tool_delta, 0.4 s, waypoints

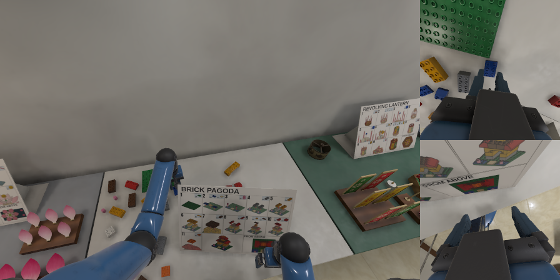R 221 773 122, 0 100 0, 100 0 -3, 94. L -170 800 445, 1 100 0, 95 -1 32, 28. Base. Camera 852, 0 73 68, 100 0 0

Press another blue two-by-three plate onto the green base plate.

R500500500 L498502510501501496500 B500500500
